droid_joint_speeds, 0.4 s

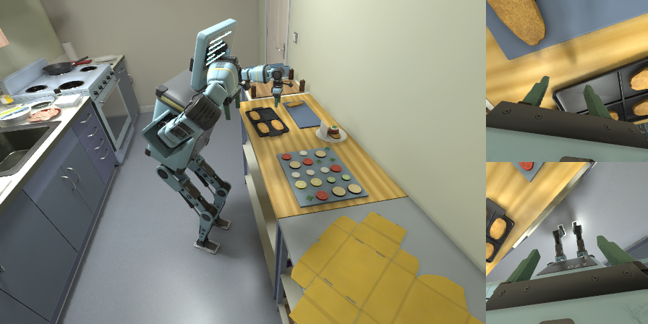R joints 154 21 -77 114 131 -98 100, 296 -45 306, 0 0 -100, 0 -100 0, 110. L joints -34 81 68 103 88 -97 5, 357 587 65, 0 -1 -100, -1 -100 1, 67. Torso joints 390. Base. Camera 725 -986 823, -30 72 -62, 94 35 -6

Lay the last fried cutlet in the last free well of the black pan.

[0.00, 0.00, 0.00, 0.00, 0.00, 0.00, 0.00, 0.00, -0.01, 0.36, -0.14, -0.66, 0.11, 0.17, 0.36, 0.39, 0.000, 0.000, 0.000, 0.000]
